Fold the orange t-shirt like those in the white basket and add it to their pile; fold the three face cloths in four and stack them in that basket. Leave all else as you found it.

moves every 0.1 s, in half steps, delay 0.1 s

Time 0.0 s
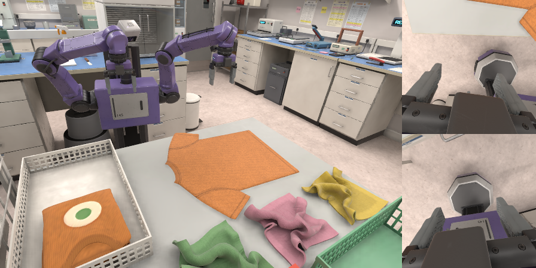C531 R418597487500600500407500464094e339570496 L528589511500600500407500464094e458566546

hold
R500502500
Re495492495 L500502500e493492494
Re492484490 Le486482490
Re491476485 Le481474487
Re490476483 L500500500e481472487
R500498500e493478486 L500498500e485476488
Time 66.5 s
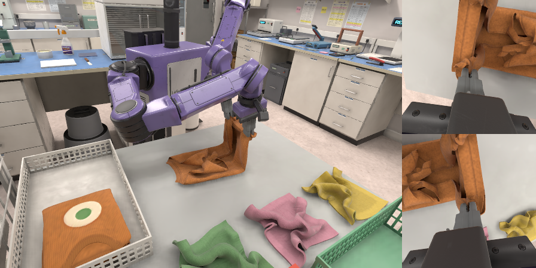C531 R542600415517596523588475540004e457574378 L529600443528596498412525460004e535504513

R437492473504500493500 L437494473502500492500e478514457
R437498473504500493500 L437498473502500492500e481520452
R439502474503498495500 L439502474502500492500e484522450
R448504476503498495500 L448504476501500494500e487522455
R459504481 L459504481e491520465
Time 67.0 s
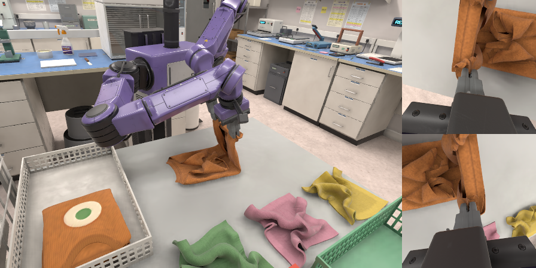C531 R531599410522594525587469540004e444576375 L517599438533594499413530460004e531506506

R476502490500500498500 L476502490500500498500e495512478
L489502495
hold
hold
hold
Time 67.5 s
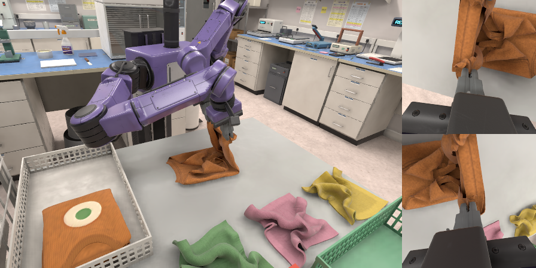C531 R527600408523594526586468540004e437576375 L513600436534594500414531460004e530509501

hold
R502500500
L501498502 B500500498
R503500503 L503498503 B500500495
R503500503500498498500 L503500503 B500500492
R505500503 L505500503500498500500 B500500491
R509500506500496500500 L507500504 B500500489
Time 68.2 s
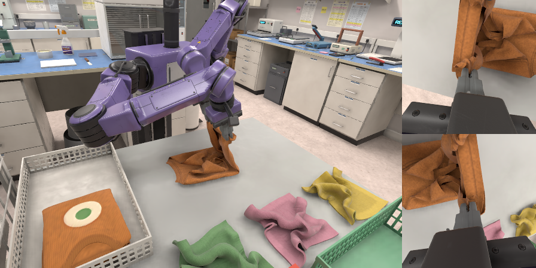C531 R526600407524594525586468539004e436576375 L512600436534594499413531461004e531509501

R514500510500496500500 L511500507500496500500 B500500487
R518500511500496500500 L512500509500494498500 B500500485
R519500513500494500500 L514500512500494498500 B500500483
R521498514500494500500 L515498512500494500500 B500500481
R525498517500492500500e531508502 L517498513500492500500 B500500480
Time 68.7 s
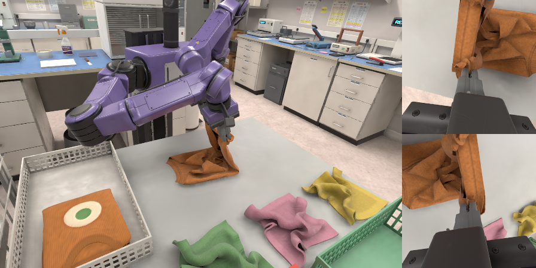C531 R524600406524594525587468537004e432577377 L511600435535594499412532464004e531508498

R530498518500492500500 L521500514500492500500 B500500479
R534500521500490500500 L523500516500490500500 B500500478
R534500521500490500500 L525500517500490500500 B500500477
R535500524500490498500 L524500519500490500500 B500500476
R537500524500490498500 L526500519502490500500 B500500476
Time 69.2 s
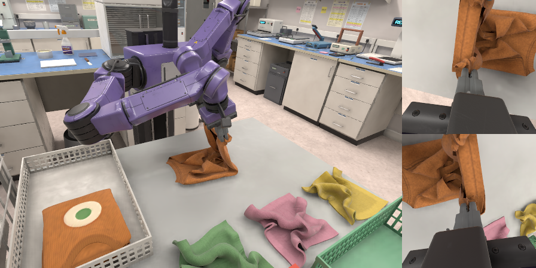C531 R522600405524594525588468536004e430577380 L510600434534594498412531465004e532506495

R539500525500490498500 L528500520502488500500 B500500476
R541500525500488500500e550504505 L530500520500488500500e519496515 B500500476
R541500525500488500500e552502505 L530500520500488500500 B500500475
R541498525500488500500e548506506 L528500520500488500500 B500500475
R541498525500490500500 L528500522500488498500 B500500476
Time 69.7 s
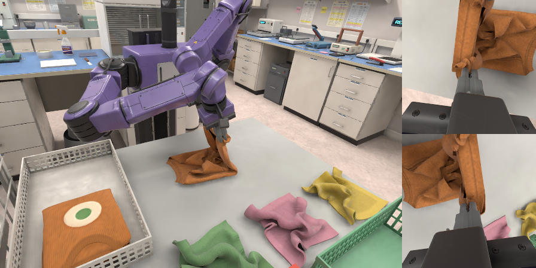C531 R521600404525594525588468535004e429577383 L509600433534594498411531466004e534506493

R541498525500488500500 L528498522500488498500 B500500477
R541500525500488500500 L530500520500488500500 B500500478
R541500525500488498500 L530500520500488500500 B500500480
R539500525500490498500 L529500518500488500500 B500500481
R538500522498490500500 L526500519500490500500 B500500482
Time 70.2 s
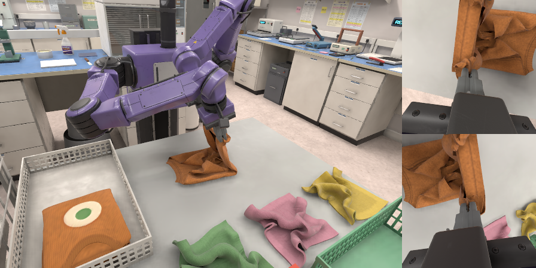C531 R521600404524594525588468535004e429577387 L509600434534594498412531465004e535504490

R534500521498490500500e537504508 L523498516500490500500 B500500483
R530500520500492500500 L523498516500492500500 B500500486
R530500520500492500500 L521500514500492500500 B500500488
R527500517500492500500 L519500513500492500500 B500500490
R523498514 L515500512500492500500e513500507 B500500491
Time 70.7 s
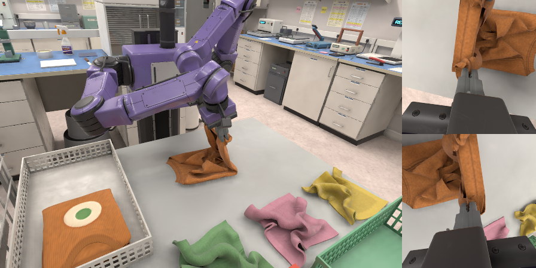C531 R523600405524594525588468536004e431577391 L510600434534594498412531464004e537503490

R520500511500494498500 L514500510 B500500494
R516500510 L512500509500496500500 B500500496
R515500508500496500500 L511500507500496500500
R511500507 L509500506
R509498506500498500500
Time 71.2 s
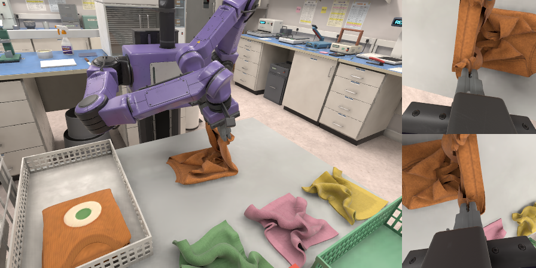C531 R525600406524594526587467538004e432577392 L512600435534594499413531463004e539503490

R505500505 L503500503500498498500
hold
hold
R500500500
hold
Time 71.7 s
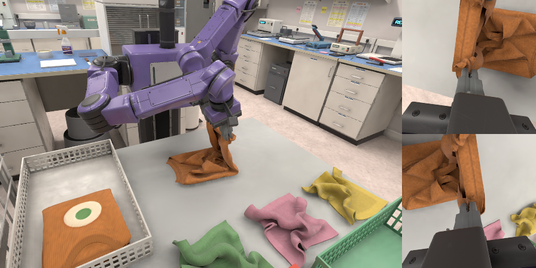C531 R526600407524594526586467538004e433576392 L513600436535594500413532461004e538502490

hold
Le517508492
Le548524475
Le577542458
Le592558449
Le590570447
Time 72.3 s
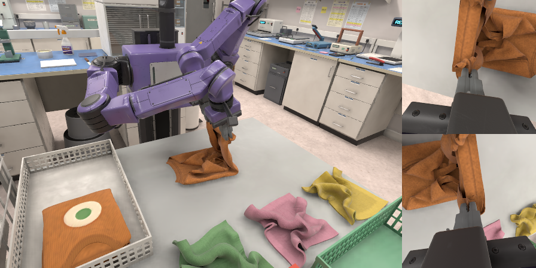C531 R526600407524594526586467538004e434576392 L512600436535594500413532461004e549508485

Le586580448
Le577586448
Le569590450
Le559594453
Le548596457
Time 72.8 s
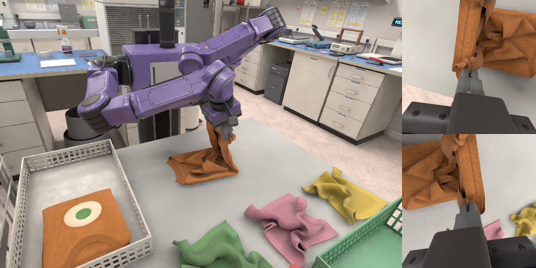C531 R526600407524594526586467538004e433576392 L513600436535594500414532461004e565525474

R496500499 L496500499e535590459
R485502496500500498500 L485504494500500498500e506562460
R470508490501500496500 L468508488501500496500e476530459
R451514483503498495500 L449516481504500493500e444506453
R436520475504498493500 L434520475504500491500e425500448
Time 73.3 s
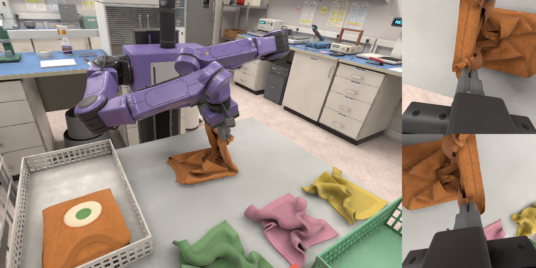C531 R522601406525593526586466538004e429578391 L509601434536593501414534461004e565537466

R429526471504498491500 L428528473504498491500e414500447
R429534471504498491500 L429532471504498491500e414508449
R433540470504500491500 L433540472504500491500e415518451
R437546473504500491500 L437546473504500491500e416524456
R440552474504500491500 L440552474504500491500e419530461
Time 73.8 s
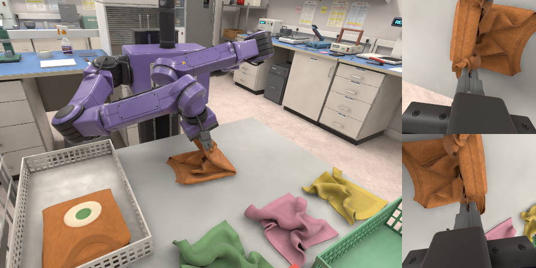C531 R508608400531590529583459538004e412586391 L494608428543590505417541462004e547539455

R444556475504500491500 L444556475504500491500e422534466
R450564477504500491500 L450562479502500490500e426542468
R457568481505500489500 L457570483502502490500e431548472
R467574485505500489500 L467574485503502488500e439560474
R476574490505500489500e453524523 L476574490505502489500e452562479
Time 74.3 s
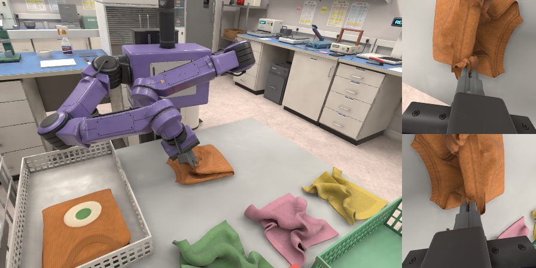C531 R499620396537587532580452536004e401594395 L485620424549587507420548463004e534545449

R485564494504500491500 L485564492504500491500
R493550496 L493550496
R496530499501500496500 L496530499
hold
hold
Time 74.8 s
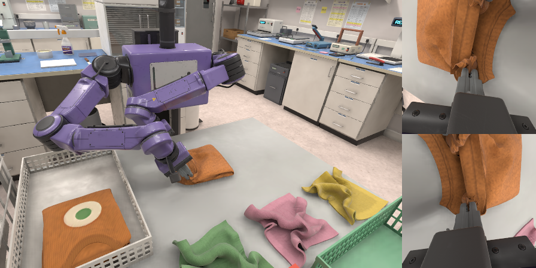C531 R496631394542584534577447535004e393598399 L482631423553584509423553465004e526555446

hold
hold
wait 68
R500496500500500500518 L500496500500500498519
R500494500 L502494500
hold
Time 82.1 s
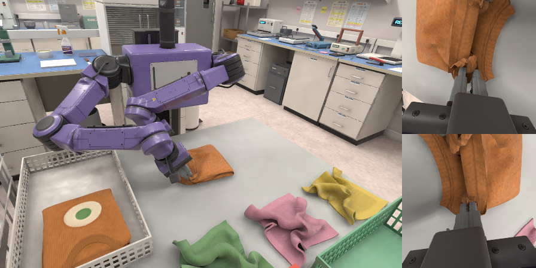C531 R496631394542584534577447535018e393598399 L482631423553584509423553465022e526555446

L500498500500500502500
R498500500499500506500 L498500500496500507500
R493502496495500513500 L494502499494500515500
R487502493490500524500 L489502495490500522500e544520499
R482502491486500531500 L484500492486500530500
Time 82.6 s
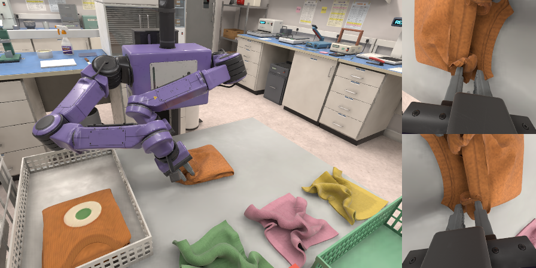C531 R495631394537587532580453537022e395596398 L481630423548587507420547463023e530555446

R476500488483500535500 L478500490485500533500
R470500486483500535500 L472502489484500537500
R463502484484500537500 L467504485484500537500
R461502484485500535503e520470485 L463504484482500537503e545540503
R470494486485500533500e524472486 L470494486483500533500e544534507
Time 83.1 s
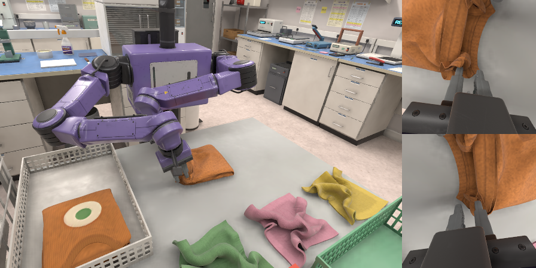C531 R488631391513597521589479541025e399589394 L476631420525597496411521459026e540561447

R485480492485500527504 L485480494485500527503e545522510
R507454504486500523500 L505454503486500521500e554496516
R524432512485500519504 L524432512487500517504e562478522
R537426518486500515500 L537426516486500515500
R545432520486500513504 L547432516486500513504
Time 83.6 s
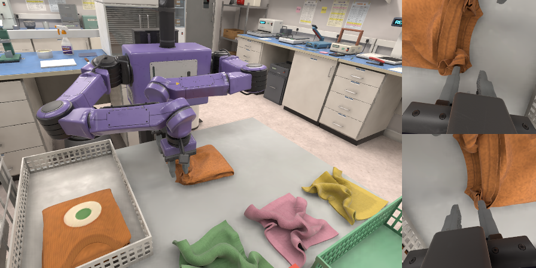C531 R490622391497599511591498542033e408579390 L477622420509599486409502458033e552561451

R554446522488500514500 L556446516488500514500
R560458524488500514500e583452499 L563458518488500514500e584496551
R558470523491500512500e580464504 L560470515491500510500e578506549
R546480520494500509500 L550482515494500509500e558514540
R530488514 L531490508e535508525
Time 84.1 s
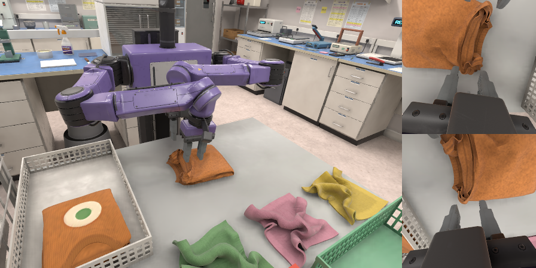C531 R501613396488599503591509541037e424570390 L488613424500597477409491459037e568560460

R511496505498500501500
hold
hold
hold
hold
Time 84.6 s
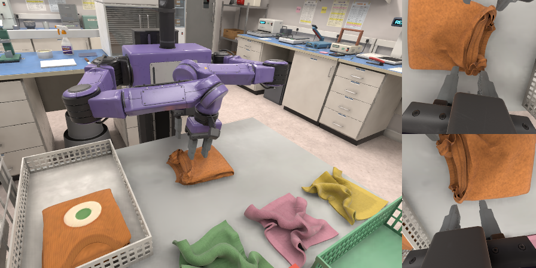C531 R502613397488599502591510541037e426569390 L490612424499597477409490459037e571561462

B500500505
B500500519
R502500500 B500500537
B500500552
L503500503 B500500558
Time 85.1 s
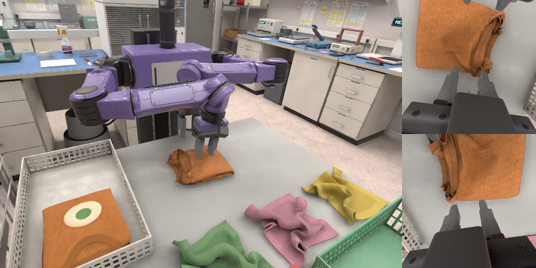C531 R512613401488599501586510549037e437569387 L497613427502597477414490451037e574560472

R503498503 B500500554
R500498500 B500500540
L498500500 B500500521
R497500497
L497500497
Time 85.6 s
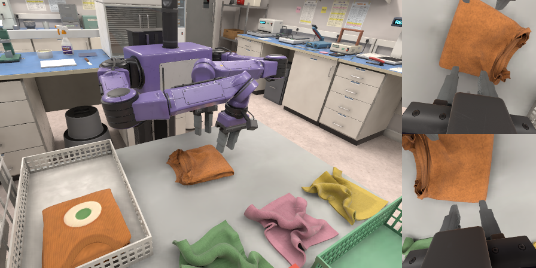C531 R525613408488599499580510560037e452569385 L507613432504597477420490440037e577561486

hold
L500500500
hold
hold
R498500500
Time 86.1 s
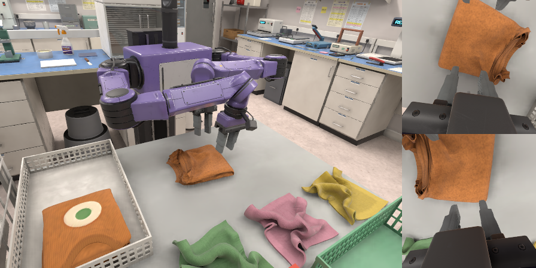C531 R525613408488599499580510559037e451569385 L507613432504597478420490441037e577560486

hold
hold
hold
R509504504497504503503 L515504508497504503503
R518510509492508508500 L531510514492508508500
R529520516486512513500 L550520523486512513500
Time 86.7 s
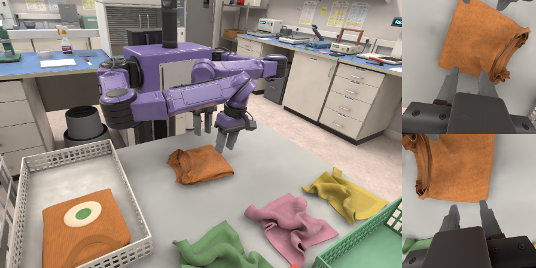C531 R525613408487599499580511558040e453568386 L507613432503597477420489441040e580562488

R536530520483516516500 L559530528483516516500e562576605
R534538519482518520500 L557538527482518520500e555588617
R527542515480518520500 L546544522480518520500e543588621
R516546510480518520503 L533548515480518520503e529578613
R509550504481518518500 L520550509481518518500e514568597
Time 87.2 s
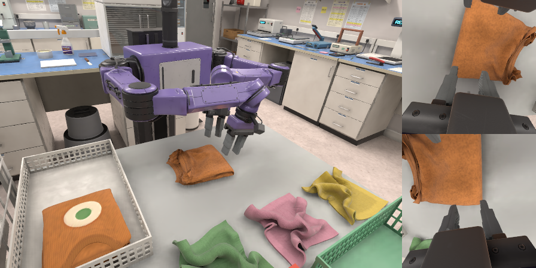C531 R531620411474596489584528547041e467565393 L518620437488593465416472453040e590579511

R501556502486514513500 L509556504486512513500e503556567
R498560500 L500560500e497546536
R492556498 L494556499
R493546496 L491546496
R493528496 L494528499500500500500
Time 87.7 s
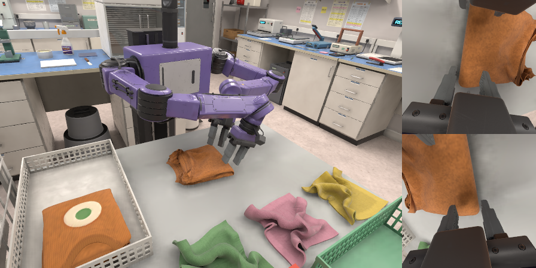C531 R531631412466593485585538538043e470570396 L520631438479589460416462462043e590588520

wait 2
L500500500
hold
R500500500
R500502500
R500504500 L498502500
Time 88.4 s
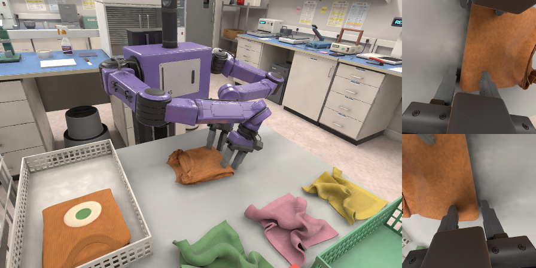C531 R531634411466593485585537538043e470571396 L519634438479589460416462462043e590589520

R498504500 L499504498
R498506500 L499506498
R496506499 L499504498
R498506500 L499504498
R498506500 L499504498
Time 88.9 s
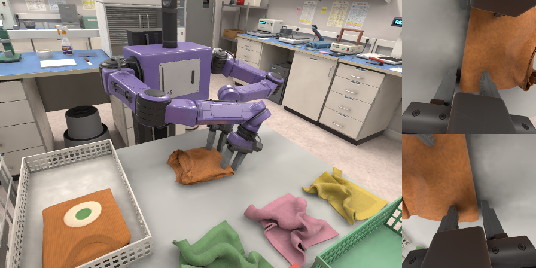C531 R530635411466593485585537538043e470572396 L519635437479589460416462462043e589589519

R498506500 L499506498
R498506500
R496506499 L498504500
R496506499 L497506497
R493506496 L493504496
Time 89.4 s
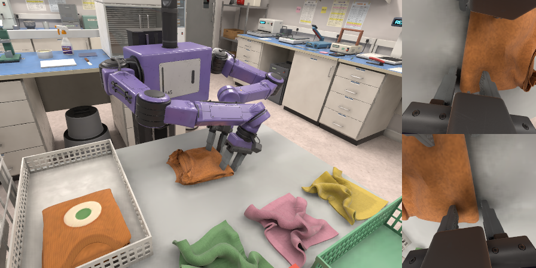C531 R530636411466593484585537538043e469572395 L519635437479589460416463462043e589589519

R491504496500500500492 L491504496500500500492
R489504495 L489502495
R487502495500500502485 L489502495500500500492
R487502495 L491500496
R489500495500498502478 L491500496500500500490
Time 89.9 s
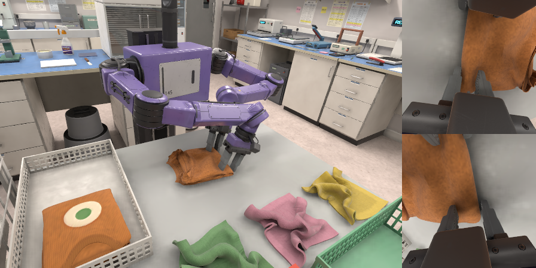C531 R529636411467593485585537538043e468572394 L517636437479589460415463462027e589590517

R489500495 L491500496500500502490
R491498496500500500490 L491500496500500502493
R493500496500500500490 L493500496
R495502497500500500494 L495500497500500500494
R495502497500500502494 L497502497500500500494
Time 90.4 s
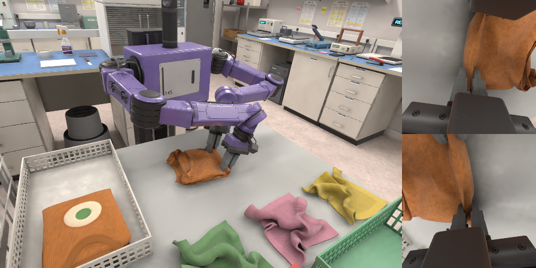C531 R527636410466593484585537539009e466572393 L516635436478589460416462462008e588590515

R497504497
hold
hold
hold
hold
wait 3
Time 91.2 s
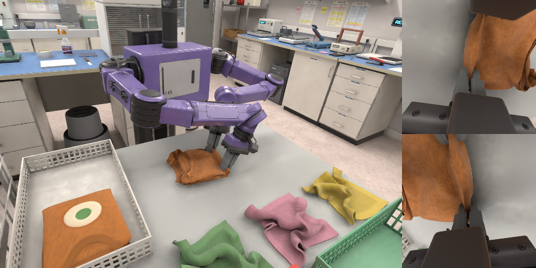C531 R527636410466593484584538538009e467572393 L515635436479589460416462462008e588590515

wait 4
R495488497503500497500 L492488498503500497500
R489468495504500491500 L489470495504500493500
R482442491506500485500 L482444491507502487500
R476422490509500482500e444466467 L476426490509502482500e489442423
R472412489509500480500e434464467 L468414488509500480500e478426408
R466410487509500480500e428466467 L462412486510500478500e468418401
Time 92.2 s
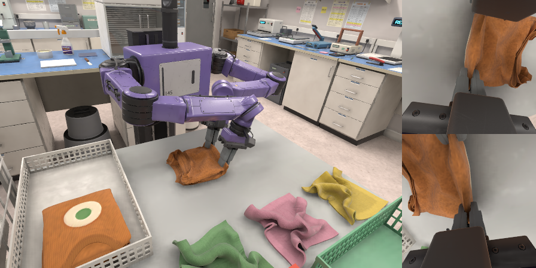C531 R525628409472595487587531539008e461568389 L513628434483591463414468461008e588584507

R463412484509500480500e421468469 L459412483510500478500e461404403
R461412482509502480500e420468475 L459410483510500478500e453398411
R459410481509502480500e421470480 L461410484508502477500e449392427
R461408482510504478500 L465408485508504477500e442398438
R461404482508508477500 L469404486508508477500e442400452
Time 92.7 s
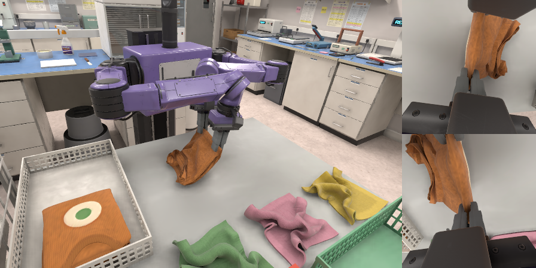C531 R517610405487599494590515541008e445561383 L505610431498595469410485459008e580565488

R464402480508512477500 L471402484508512477500e440404462
R464402480508516477500 L475402485508516475500e439406472
R466406481506516477500 L479406486506518475500e441414481
R467416483505520479500 L486416488504520476500e451430489
R471428484504522478500 L494428490504522478500e462446496
